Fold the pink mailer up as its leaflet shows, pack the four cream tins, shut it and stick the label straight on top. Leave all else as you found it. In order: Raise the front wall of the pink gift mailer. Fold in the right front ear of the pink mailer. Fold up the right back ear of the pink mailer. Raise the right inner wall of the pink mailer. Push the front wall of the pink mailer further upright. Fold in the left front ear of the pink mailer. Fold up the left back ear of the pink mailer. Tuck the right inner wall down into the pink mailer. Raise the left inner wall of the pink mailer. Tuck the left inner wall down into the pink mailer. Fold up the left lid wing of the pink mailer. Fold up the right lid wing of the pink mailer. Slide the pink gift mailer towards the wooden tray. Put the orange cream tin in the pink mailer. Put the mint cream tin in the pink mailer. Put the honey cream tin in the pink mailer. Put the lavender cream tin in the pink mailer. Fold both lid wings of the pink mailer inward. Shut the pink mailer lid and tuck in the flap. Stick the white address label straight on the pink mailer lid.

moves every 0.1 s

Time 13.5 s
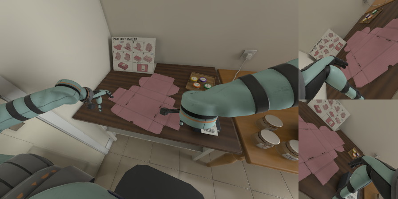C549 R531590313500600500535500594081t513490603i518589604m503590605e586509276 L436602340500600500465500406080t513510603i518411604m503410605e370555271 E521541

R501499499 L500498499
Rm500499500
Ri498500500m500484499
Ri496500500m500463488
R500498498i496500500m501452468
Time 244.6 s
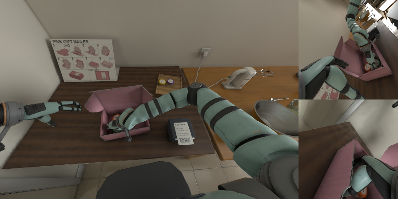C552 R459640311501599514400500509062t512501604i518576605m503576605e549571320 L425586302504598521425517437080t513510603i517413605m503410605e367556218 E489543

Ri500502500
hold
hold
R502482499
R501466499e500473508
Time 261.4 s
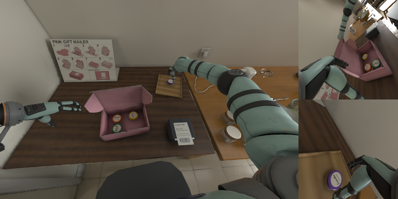C552 R547624410513599503477500597075t513495604i517583605m503583606e575557321 L424586302504598521425517437080t513510603i517413605m503410605e367556217 E489543

R501507500
R502515501500501500500
R502518501
R502516501t500502500i500498500m500498500
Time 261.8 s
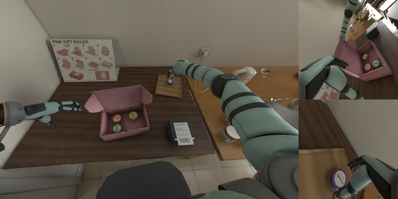C552 R548631411514599503478500597075t513495604i517583605m503583606e572562321 L424586302504598521425517437080t513510603i517413605m503410605e367556217 E489543

R501514500501500500500t500505501m500499500
R500513498t500502500
R500512498t500505501i500498501m500499500
R501510498t500499500i500499500
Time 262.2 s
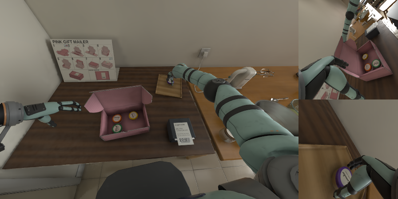C552 R548638411513599503478500597069t513500605i517581606m503582606e567567321 L424586302504598521425517437080t513510603i517413605m503410605e367556217 E489543

R501505498
R500500498
Ri500501500
Rt500501500i500498500m500498500
Rt500504500i500496500m500496500
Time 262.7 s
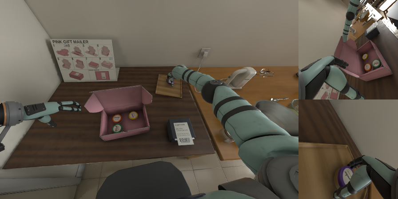C552 R548639411514599503478500597069t513498605i517580606m503581606e565569321 L424586302504598521425517437080t513510603i517413605m503410605e367556217 E489543

Rm500495500
Ri500496500m500495500
Rt500503500i500496500m500495500
Rt500503500m500495500
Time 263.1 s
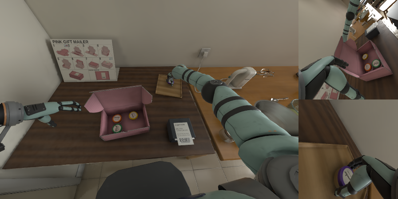C552 R548639411514599503478500597059t513503605i517574606m503575606e565569320 L424586302504598521425517437080t513510603i517413605m503410605e367556217 E489543

Ri500496500m500495500
Rt500503500i501496500m500495500
Rt500503500m500495500
Ri500496500m500495500
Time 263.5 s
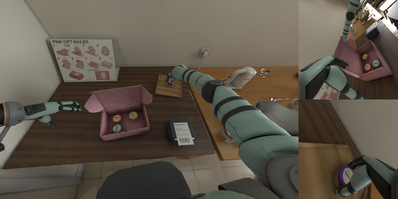C552 R548639411514599503478500597051t513505605i518570606m503569606e565569320 L424586302504598521425517437080t513510603i517413605m503410605e367556217 E489543

Rt500503500i500495500m500495500
Rt500498500m500499500
Rt500501500i500499500m500499500
Rt500508500i500498500m500498499
Rt501514499i500495499m500496499
Rt501515499i500493499m500495499
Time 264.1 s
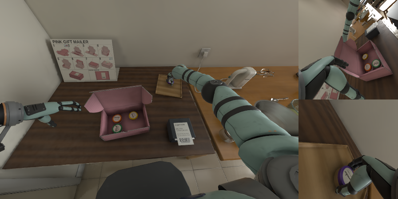C552 R548639411514599503478500597048t513507605i518568605m503567605e565569320 L424586302504598521425517437080t513510603i517413605m503410605e367556217 E489543

Rt500514499i499491499m500493499
Rt500514499i499490499
hold
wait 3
R502497497
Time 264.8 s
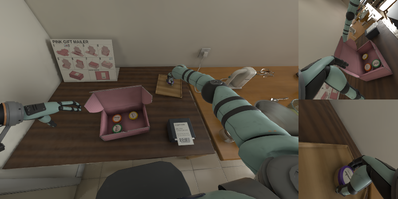C552 R548639411514599503478500597047t513507605i517568605m503566606e565569320 L424586302504598521425517437080t513510603i517413605m503410605e367556217 E489543

hold
R501497497
hold
hold
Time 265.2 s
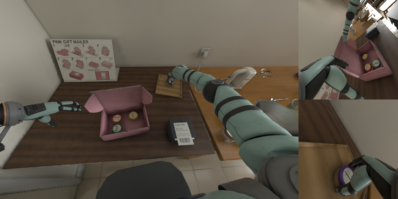C552 R548639411514599503478500597047t513507605i517568605m503566606e567568320 L424586302504598521425517437080t513510603i517413605m503410605e367556217 E489543

R500492498
R500485498
R501476498e512482503
R501472494500499500500
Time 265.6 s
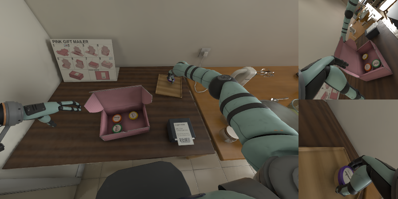C552 R548631411514599504477499597047t513507605i517568605m503566606e570563321 L424586302504598521425517437080t513510603i517413605m503410605e367556217 E489543

R498479479500496500500
R494490462500493500500
R493495451499490500500
R492494447499489500500
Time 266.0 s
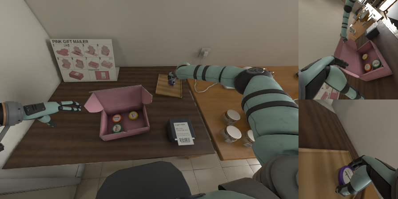C552 R545627394514599506466499594047t513507605i517568605m503566606e587553318 L424586302504598521425517437080t513510603i517413605m503410605e366556217 E489543

R491493446499488500500
R491492446499487500500
R491491447499487500500
R490491447499487500500t499514499i500491499e520488486
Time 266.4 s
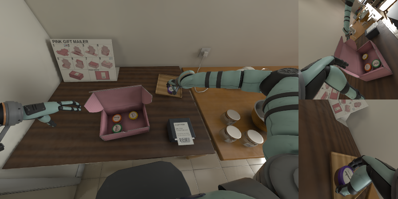C552 R541624372513599509449499586047t513507605i517568605m503566606e601548310 L424586302504598521425517437080t513510603i517413605m503410605e366556217 E489543

R489490448499487500500
R487489448499486500500
R485488449498486500500
R484488450498485500500
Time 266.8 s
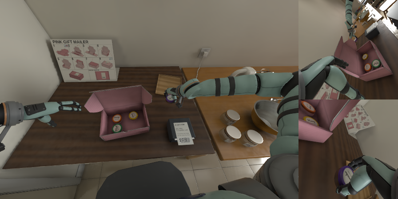C551 R535619350511599510433500574047t512507605i518567605m503566606e608544305 L424586302504598521425517437080t513510603i517413605m503410605e366556218 E489543

R481488451499485500500
R477488453499485500500
R473488455499485499500
R468489458499486499500e485498514
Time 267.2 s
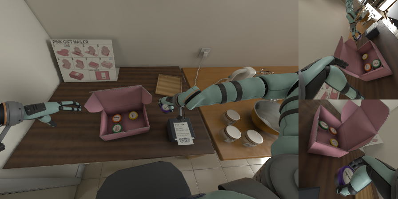C551 R524615330510599512418501557047t512507605i518567605m503566606e609542304 L424586302504598521425517437080t513510603i517413605m503410605e366556218 E489543

R463491463499486500500e476501520
R458493469499486500500
R454496476500488500500
R451499483500490501500
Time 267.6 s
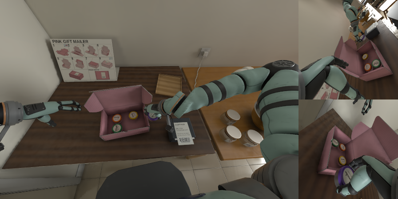C552 R505613317508599513409502541047t512507605i518567605m503566606e595544314 L424586302504598521425517436080t513510603i517413605m503410605e366555218 E489543

R450503490500491501500
R451507495500492501500
R460509498500493502500e462511511
R471508501500495502500
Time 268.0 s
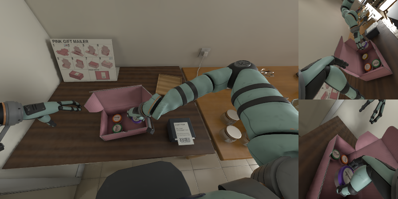C552 R486616316505599513405501530047t512507605i518567605m503567606e576550322 L424586302504598521425517436080t513510603i517413605m503410605e367556217 E489543

R486504501
R497500500
Rt501514499m501493498
hold
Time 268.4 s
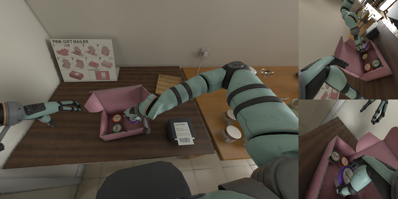C552 R483617316504599513404500529047t512507605i518567605m503566606e572551323 L424586302504598521425517437080t513510603i517413605m503410605e367556218 E489543

hold
hold
R501499501
hold
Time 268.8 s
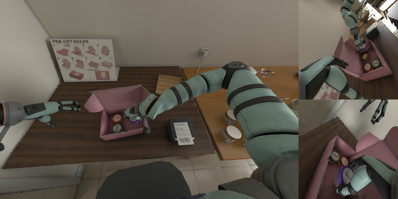C552 R483617316504599513404500529047t512507605i518567605m503566605e572551323 L424586302504598521425517437080t513510603i517413605m503410605e367556218 E489543

hold
R501499500
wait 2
R501507499
R501516499
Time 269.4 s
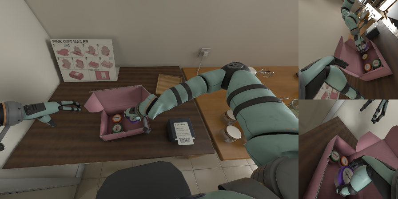C552 R483619317504599513404500529047t512507605i518567605m503566605e572553323 L424586302504598521425517437080t513510603i517413605m503410605e367556218 E489543

R501522500
R501527500
R501533499
R502535499t502514499
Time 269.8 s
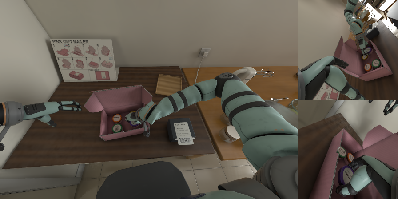C552 R483632317504599513404500529047t512507605i518567605m503566605e572563321 L424586302504598521425517437080t513510603i517413605m503410605e367556218 E489543

R502525499
R501512499t501511499i499493499m500495499
Rt499504500i500498500m500498500
R501499499t499500500i500501500m500501500
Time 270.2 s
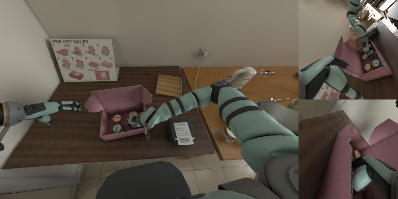C552 R483639317504599514404500529048t513506605i518567605m503566605e571569320 L424586302504598521425517437080t513510603i517413605m503410605e367556218 E489543

Rt499499500i500502500m500502500
Rt499499500i500502500m500502500
Rt499498500i500503500m500503500
Rt500495500i500507500m500507500
Rt500495500i500507500m500509500
